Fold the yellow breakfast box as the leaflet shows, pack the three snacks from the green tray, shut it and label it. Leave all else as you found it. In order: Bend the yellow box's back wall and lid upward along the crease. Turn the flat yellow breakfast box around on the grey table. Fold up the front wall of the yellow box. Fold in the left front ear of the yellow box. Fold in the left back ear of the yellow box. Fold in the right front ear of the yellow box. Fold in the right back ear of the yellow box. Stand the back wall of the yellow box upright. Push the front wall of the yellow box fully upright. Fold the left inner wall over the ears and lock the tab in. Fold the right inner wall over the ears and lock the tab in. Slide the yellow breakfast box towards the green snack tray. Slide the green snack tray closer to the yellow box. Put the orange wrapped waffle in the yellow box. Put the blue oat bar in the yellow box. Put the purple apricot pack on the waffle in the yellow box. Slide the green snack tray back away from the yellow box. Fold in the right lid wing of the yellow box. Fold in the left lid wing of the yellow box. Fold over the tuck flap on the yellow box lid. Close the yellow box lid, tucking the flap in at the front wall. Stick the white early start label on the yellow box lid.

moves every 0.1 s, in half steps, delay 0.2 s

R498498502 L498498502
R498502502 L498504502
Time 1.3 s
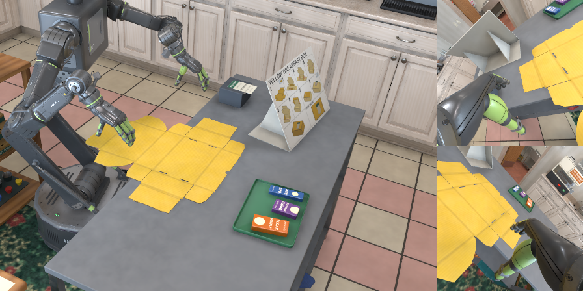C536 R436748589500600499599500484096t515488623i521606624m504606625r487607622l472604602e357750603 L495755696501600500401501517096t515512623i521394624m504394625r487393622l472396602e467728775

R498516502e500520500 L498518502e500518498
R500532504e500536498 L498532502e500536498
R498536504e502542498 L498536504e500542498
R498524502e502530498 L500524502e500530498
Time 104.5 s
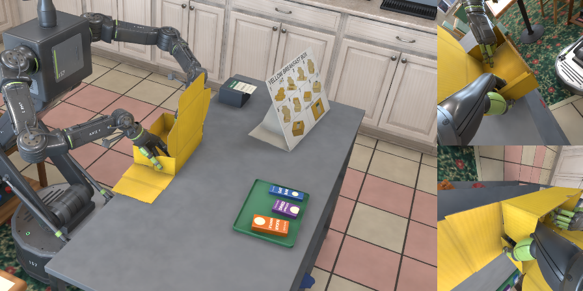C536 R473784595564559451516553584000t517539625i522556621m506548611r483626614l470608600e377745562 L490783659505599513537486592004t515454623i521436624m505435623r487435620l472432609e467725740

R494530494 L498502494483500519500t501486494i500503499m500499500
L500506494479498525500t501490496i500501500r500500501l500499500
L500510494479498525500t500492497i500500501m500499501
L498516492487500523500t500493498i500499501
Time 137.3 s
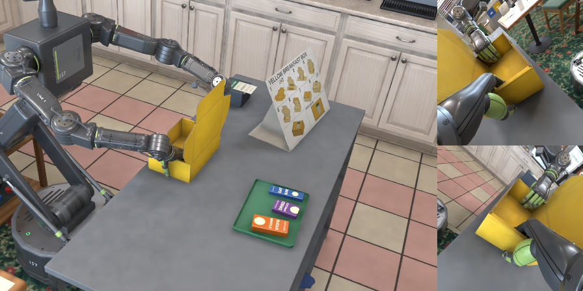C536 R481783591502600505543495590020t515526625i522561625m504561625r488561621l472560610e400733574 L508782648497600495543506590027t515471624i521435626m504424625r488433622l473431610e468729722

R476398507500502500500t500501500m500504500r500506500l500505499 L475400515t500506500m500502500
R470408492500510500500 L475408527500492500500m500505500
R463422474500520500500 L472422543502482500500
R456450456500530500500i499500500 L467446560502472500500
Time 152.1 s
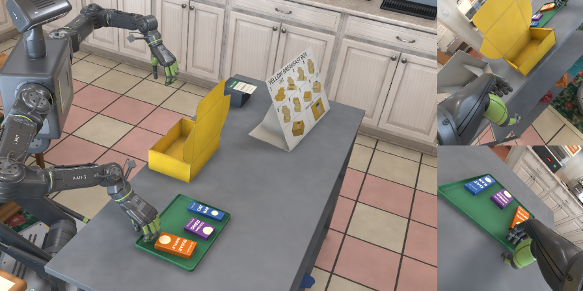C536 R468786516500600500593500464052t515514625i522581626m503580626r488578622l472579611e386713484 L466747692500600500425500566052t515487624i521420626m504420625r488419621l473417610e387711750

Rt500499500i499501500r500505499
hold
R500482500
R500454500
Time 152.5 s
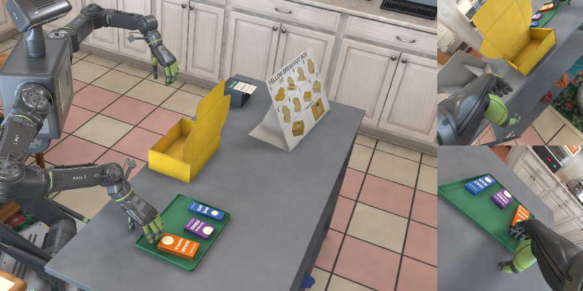C536 R468786516500600500593500464069t515505625i521589626m504589626r488588622l472590609e386713484 L466747692500600500425500566052t515487624i521420626m504420625r488419621l473417610e387711750

R502436498500496498500
R506432496500486500500
R510444495500476500500
R516466491500468500500
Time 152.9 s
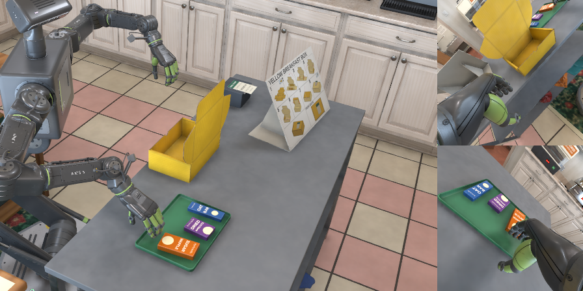C536 R469778516500600500594500465069t515505625i521589626m504589626r488589622l472591609e384711484 L466747692500600500425500566052t515487624i521420626m504420625r488419621l473417610e387711750

R521484489500462500500
R521494489500462500500
R521496489500462500500
R521496489500460500500
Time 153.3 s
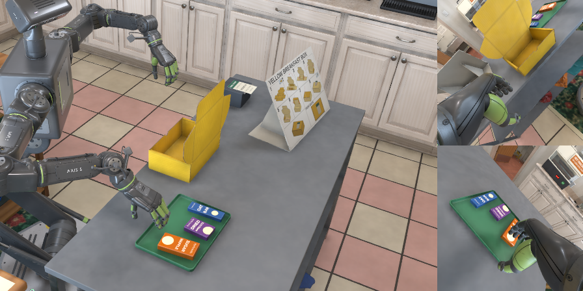C536 R472770515500600500599500487069t515505625i521589626m504589626r488589622l472591609e381709483 L466747692500600500425500566052t515487624i521420626m504420625r488419621l473417610e387711750

R521494489498460498500
R521496489498460498500
R521496489500460500500
R521494489500460500500
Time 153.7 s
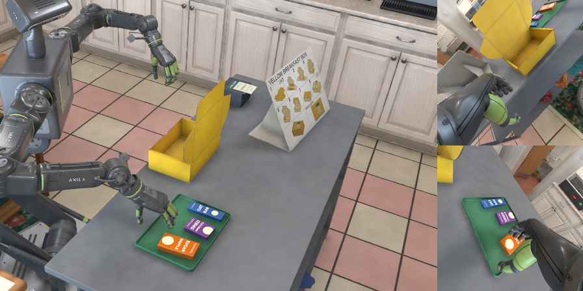C536 R477769512500600500599500515069t515505625i521589626m504589626r488589622l472591609e383710483 L466747692500600500425500566052t515487624i521420626m504420625r488419621l473417610e387711750

R518494491500460500500
R518496491498460500500
R519496489498462500500
R521496489500462500500
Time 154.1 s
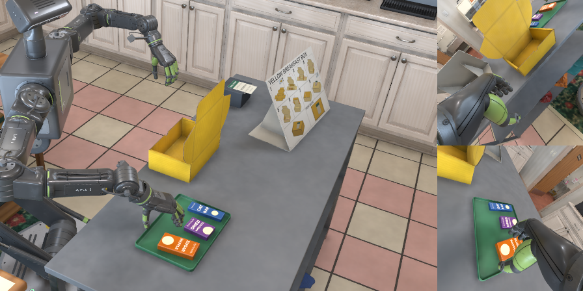C536 R482768510500600500588500547069t515505625i521589626m504589626r488589622l472591609e390714484 L466747692500600500425500566052t515487624i521420626m504420625r488419621l473417610e387711750

R521494489500460498500e544512508
R519494489500460498500e546506508
R519496489498462500500e549508513
R520496491498460500500e557514517
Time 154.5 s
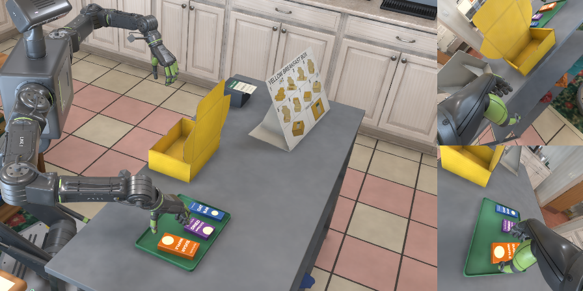C536 R486768508500600500574500567069t515505625i521589626m504589626r488589622l472591609e397716486 L466747692500600500425500566052t515487624i521420626m504420625r488419621l473417610e387711750

R518496491500460500500e557516521
R519500489500462500500
R516522491500466500500
R512548495498474500500
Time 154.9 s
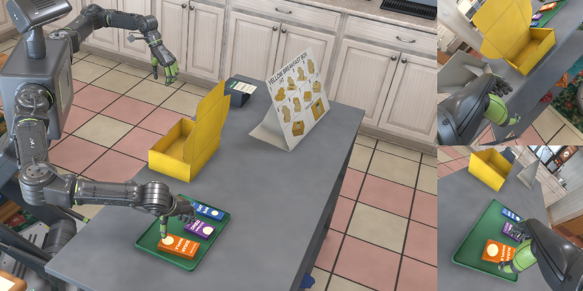C536 R491767505500600501548499588069t515505625i521589626m504589626r488589622l472591609e411720491 L466747692500600500425500566052t515487624i521420626m504420625r488419621l473417610e387711750

R506550496498486500500
R500526498
hold
R498496502500500500500
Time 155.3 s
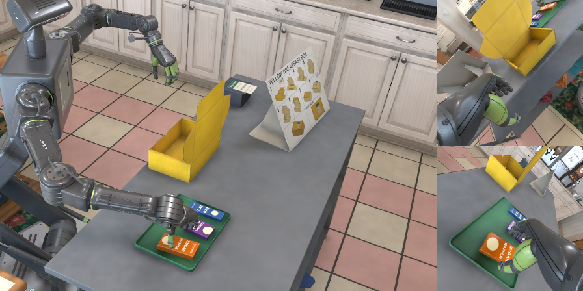C536 R494775504500600500534500594069t515505625i521589626m504589626r488589622l472591609e417723494 L466747692500600500425500566052t515487624i521420626m504420625r488419621l473417610e387711750

hold
hold
R500516500
R500534500
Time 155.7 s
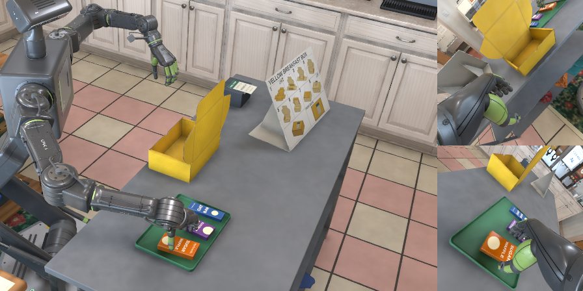C536 R494776504500600500534500594069t515505625i521589626m504589626r488589622l472591609e418723494 L466747692500600500425500566052t515487624i521420626m504420625r488419621l473417610e387711750

R498542502500502500500
R498536500
R500520500
hold
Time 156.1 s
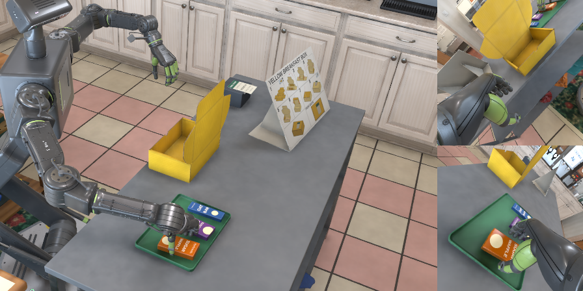C536 R494783504500600500534500594069t515505625i521589626m504589626r488589622l472591609e418726495 L466747692500600500425500566052t515487624i521420626m504420625r488419621l473417610e387711750

R498498502
hold
Rt500504500i500496500m500495500r500495500l500495500
hold
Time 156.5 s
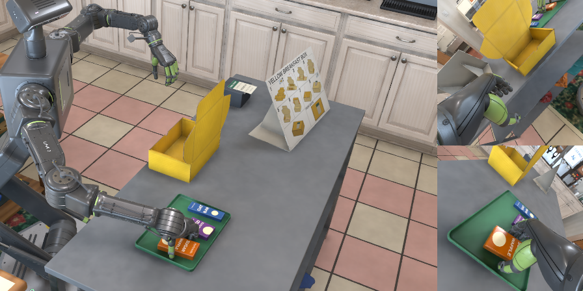C536 R494785504500600500534500594069t515505625i521589626m504589626r488589622l472591609e419727496 L466747692500600500425500566052t515487624i521420626m504420625r488419621l473417610e387711750

Ri500496500m500495500r500495500l500495500
Rt500503500i500496500m500495500r500495500l500495500
Rt500503500i500496500m500495500r500495500l500494500
Rt500503500i500496500m500495500r500495500l500495500
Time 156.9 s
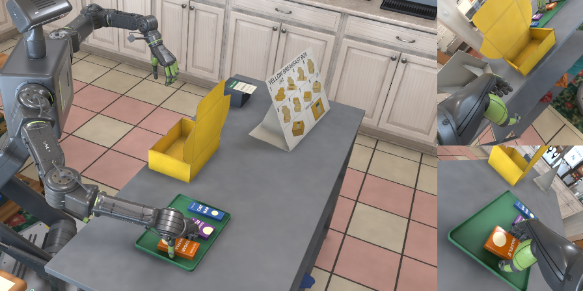C536 R494785503500600500534500594061t515509625i521585626m504584626r488584622l473585609e418727496 L466747692500600500425500566052t515487624i521420626m504420625r488419621l473417610e387711750

Rt500499500i500495500m500499500r500495500l500495500
Ri500495500r499500500l500494500
Ri500495500r500501500
Rt500505500i500499500m500498500r500499500l500499500
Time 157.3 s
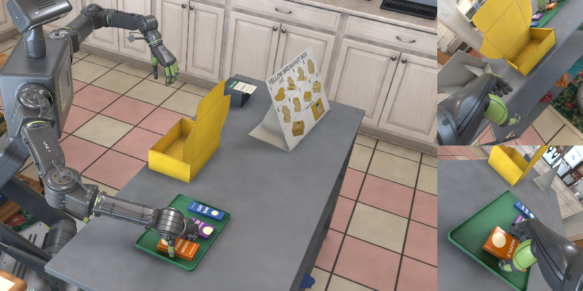C536 R494785503500600500534500594056t515509625i521580626m504580626r488579622l473579609e418727496 L466747692500600500425500566052t515487624i521420626m504420625r488419621l473417610e387711750

Rt501510499i500498499m500497499r500499500l500502500
Rt501514499i500496499m500496499r500498500
R500490500
R500460500t500512499i500492499m500495499r500498500l500498500
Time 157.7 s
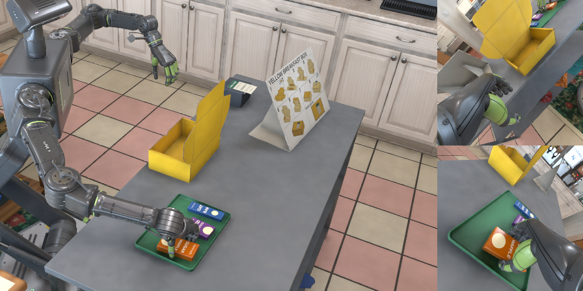C536 R494785503500600500534500594055t515510624i521579625m504579625r487579622l473576609e418727496 L466747692500600500425500566052t515487624i521420626m504420625r488419621l473417610e387711750

R498424502
R494406508
R487410519
R474428545498502500500e465472480
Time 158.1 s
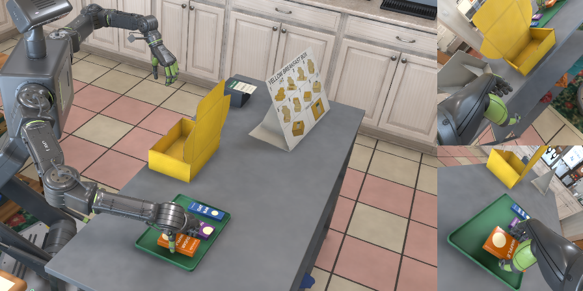C536 R494775504500600500534500594054t515510624i521579625m504579625r487579622l473575609e417723494 L466747692500600500425500566052t515487624i521420626m504420625r488419621l473417610e387711750

R458448568e453476476
R449470585500502500500e451484477
R447484593502502500500e457490482
R447490595502502500500
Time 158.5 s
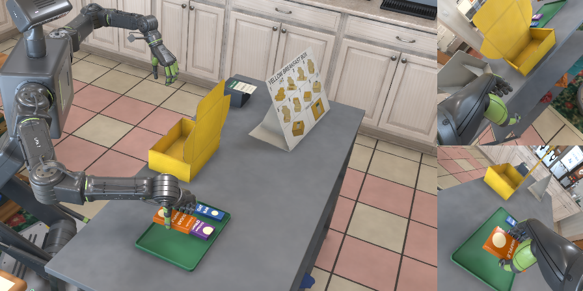C536 R488762515500600499535501594054t515510624i521579625m504579625r487578622l473574609e408718489 L466747692500600500425500566052t515487624i521420626m504420625r488419621l473417610e387711750

R451492598
R453494600502502500500
R453496600
R455496598
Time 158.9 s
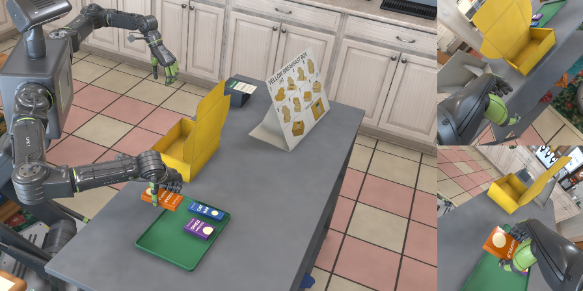C536 R478760532500600499537501593054t515510624i521579625m504579625r487578622l473574609e403717487 L466747692500600500425500566052t515487624i521420626m504420625r488419621l473417610e387711750

R457496598500502500500
R465496602t499513499r501498499
R477494605502502498500e543506514
R497492604502504498500e567506527
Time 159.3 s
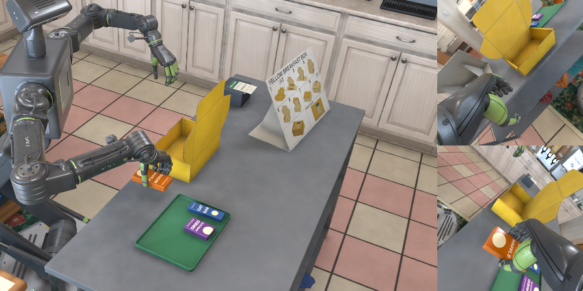C536 R469760553500600499538501593054t515510624i521579625m504579625r487578622l473574609e403717487 L466747692500600500425500566052t515487624i521420626m504420625r488419621l473417610e387711750

R515490603
R533490598500504500500
R547488595500504500500
R553488591502504500500
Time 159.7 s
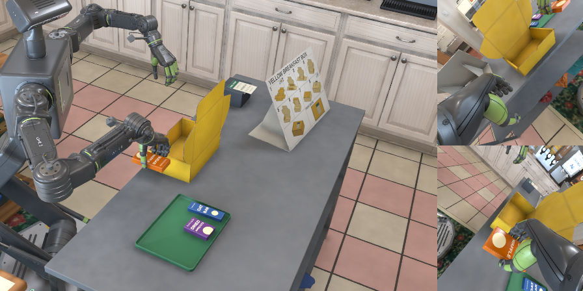C536 R469759578500600500540500592054t515510624i521579625m504579625r488578621l473574609e422720497 L466747692500600500425500566052t515487624i521420626m504420625r488419621l473417610e387711750

R553488589502504500500
R556492583
R556502573500502498500
R553522555e543506558
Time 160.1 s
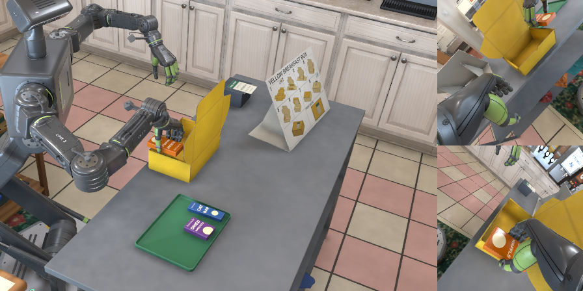C536 R479757596499600500542500591054t515510624i521579625m504579625r488578621l473574609e436721509 L466747692500600500425500566052t515487624i521420626m504420625r488419621l473417610e387711750

R546536536
R527526517
R508510502
hold
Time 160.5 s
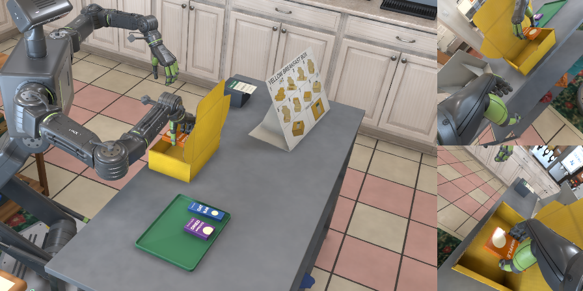C536 R491762609500600499543501590054t515510624i521579625m504579625r488578621l473574609e446723523 L466747692500600500425500566052t515487624i521420626m504420625r488419621l473417610e387711750

hold
hold
hold
hold
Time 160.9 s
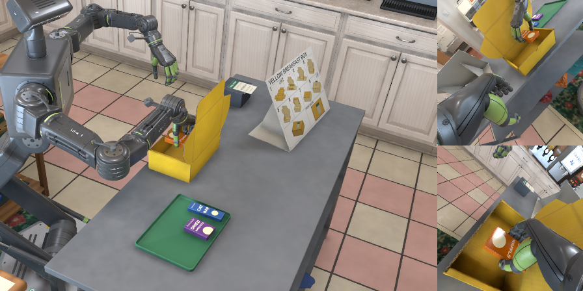C536 R492763609500600500543500590054t515510624i521579625m504579625r488578621l473574609e446723523 L466747692500600500425500566052t515487624i521420626m504420625r488419621l473417610e386711750

R498498496
hold
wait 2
R500532500
R500566502
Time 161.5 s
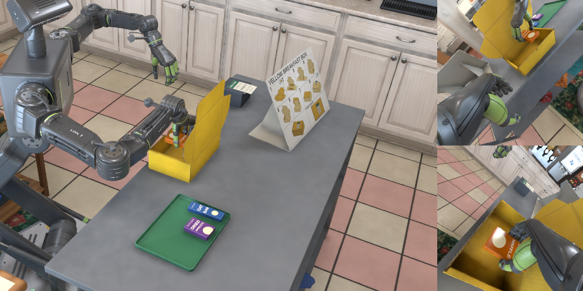C536 R492763609500600500543500590054t515510624i521579625m504579625r488578621l473574609e446723523 L466747692500600500425500566052t515487624i521420626m504420625r488419621l473417610e387711750

R500582502
R500578500
R498564498
R498546498502498500500
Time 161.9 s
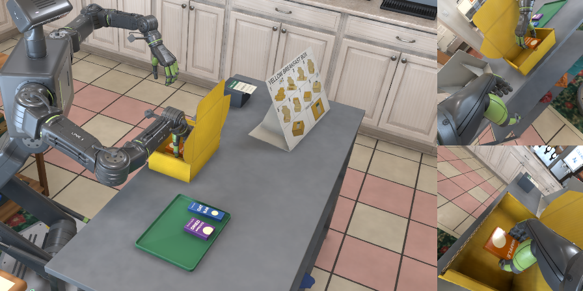C536 R492779610500600499543500590054t515510624i521579625m504579625r488578621l473574609e445731524 L466747692500600500425500566052t515487624i521420626m504420625r488419621l473417610e387711750

R498522498
R498506498500500500500
hold
hold
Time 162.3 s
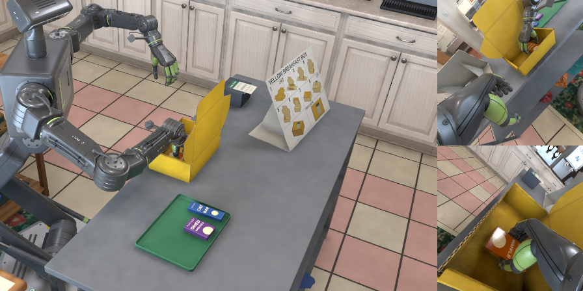C536 R492786610500600500542500591054t515510624i521579625m504579625r488578621l473574609e444735524 L466747692500600500425500566052t515487624i521420626m504420625r488419621l473417610e387711750

Rt500510500i500495500m500497500r500499500
Rt500503500i500498500m500499500
Rt500499500i500501500m500501500r500501500l500501500
Rt500497500i500503500m500503500r500503500l500504500
Rt500495500i500505500m500505500r500506500l500506500
Rt500493500i500509500m500509500r500510500l500516499
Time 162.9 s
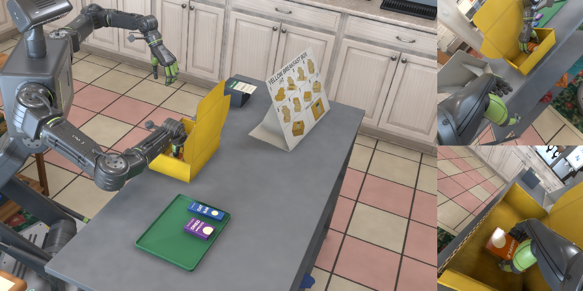C536 R492786610500600500543500590057t515508624i521580625m504580626r488579621l473575609e444735524 L466747692500600500425500566052t515487624i521420626m504420625r488419621l473417610e387711750

Rt500497500
hold
R498492498
R498464498t500501500e504478496
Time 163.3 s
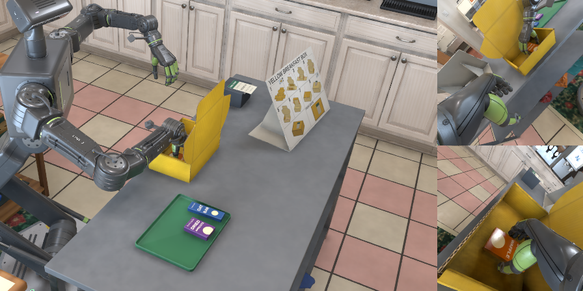C536 R492785610500600500543500590071t515503625i521589625m504589626r488589621l473591608e444734524 L466747692500600500425500566052t515487624i521420626m504420625r488419621l473417610e387711750

R498434498t500501500e508464496
R498418498e508460496
R498416498
R498416498
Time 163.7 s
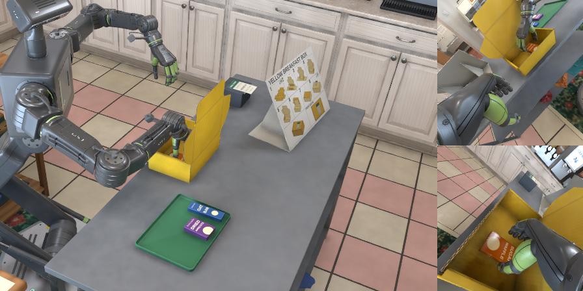C536 R492774610500600500543500590070t515504624i521589625m504589625r488589621l473592608e445728523 L466747692500600500425500566052t515487624i521420626m504420625r488419621l473417610e387711750

R498424498
R498452498
R498480498
hold
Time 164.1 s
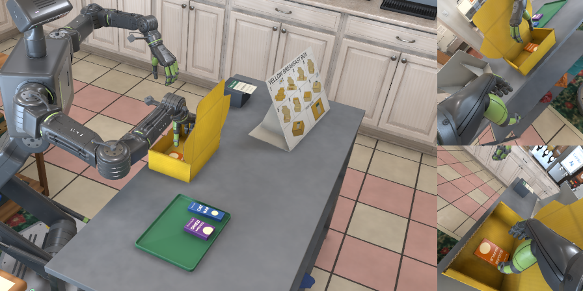C536 R492760610500600500543500590070t515504624i521589625m504589625r488589621l473592608e447723523 L466747692500600500425500566052t515487624i521420626m504420625r488419621l473417610e387711750

hold
R467490472t500505500i500494500m500495500r500494500l500492501
R435484443498500500500t500510500
R428488422i500495500m500495500l500493501
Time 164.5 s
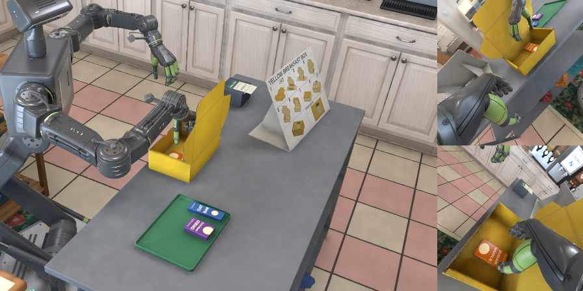C536 R490758608500600500543500590068t515505625i521588625m504588626r488588621l473589609e445722521 L466748692500600500425500566052t515487624i521420626m504420625r488419621l473417610e386711750

R436496417496498502500t500504500i500495500m500495500r500495500l500497500
R442504415494498504500t500498500i500499500m500498500e437488435
R444508415494498504500t500503500i500497500m500499500
R449510411494498504500t500502500i500498500m500497500
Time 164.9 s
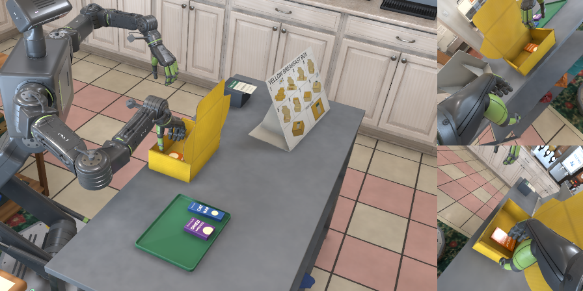C536 R476757591499600497542503591054t515512625i521581625m504582626r488581621l473582609e433720505 L466747692500600500425500566052t515487624i521420626m504420625r488419621l473417610e386711750

R455508408494498504500t500504500m500498500
R469506404494498504500t500499500i500499500m500499500
R483506401t500500499m500499500
R505504400496500504500t500499500
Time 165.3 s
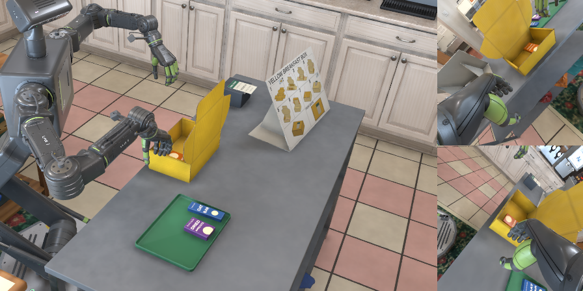C536 R468759574498600494541507591050t515515625i521579625m504580626r488580621l473582609e420719495 L466747692500600500425500566052t515487624i521420626m504420625r488419621l473417610e387711750

R521500403494500504500
R533500406
R541500408496498502500t500501500
R551500413496498502500
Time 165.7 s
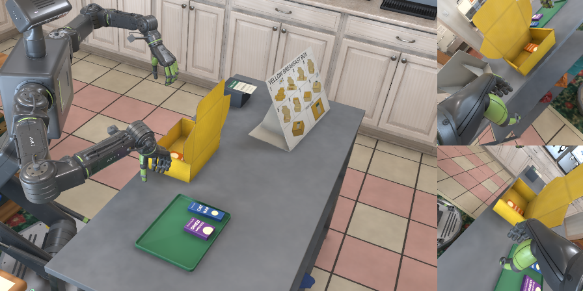C536 R469760553496599491541510591051t515514624i521579625m504579626r488580621l473582609e408717489 L466747692500600500425500566052t515487624i521420626m504420625r488419621l473417610e387711750

R560502423496500502500
R577504448496500502500e555504523
R592506473494498500500e576506536
R598508495494498500500e590508549
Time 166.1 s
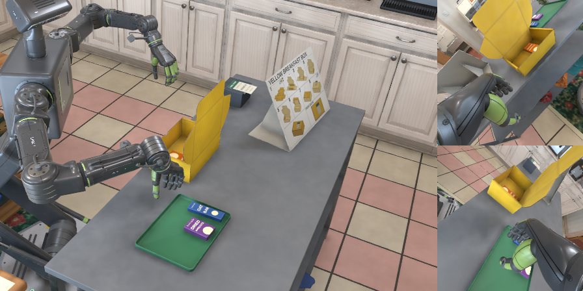C536 R481761535494599489540513591050t515515624i521579625m504579626r488580621l473582609e409717489 L466747692500600500425500566052t515487624i521420626m504420625r488419621l473417610e387711750

R598512511494500502500e587504557
R593518517
R581530516496500500500
R551552513
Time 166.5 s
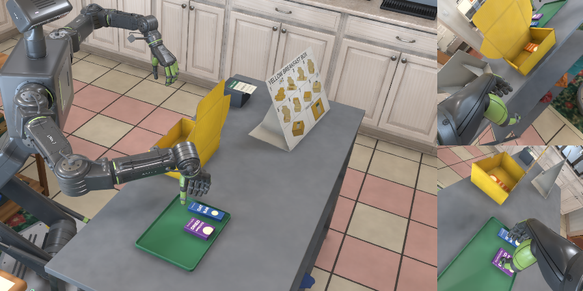C536 R505764534493599485539516591050t515515624i521579625m504579626r488580621l473582609e430719503 L466748692500600500425500566052t515487624i521420626m504420625r488419621l473417610e387712750

R522568507
R504548500
hold
R498498500
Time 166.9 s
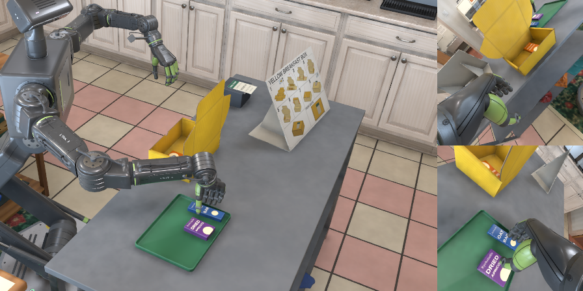C536 R512775536492598484539518590050t515515624i521579625m504579626r488580621l473582609e436723509 L466747692500600500425500566052t515487624i521420626m504420625r488419621l473417610e387711750

hold
hold
hold
R500498502
hold
